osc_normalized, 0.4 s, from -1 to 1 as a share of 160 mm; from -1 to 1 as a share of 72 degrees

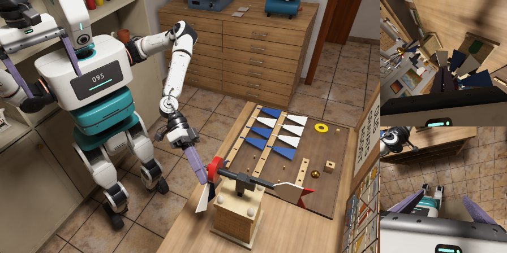R 330 -172 516, 0 0 -100, 0 -100 0, 128. L 713 27 239, 85 -21 -49, -24 67 -71, 4. Base. Camera 1049 -259 888, -58 44 -69, 66 75 -8

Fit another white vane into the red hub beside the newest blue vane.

[0.000, 0.000, 0.000, 0.000, 0.000, 0.000, -1.00, 0.000, -0.001, 0.000, 0.002, 0.000, 0.006, 0.71, 0.000, 0.000, 0.000]
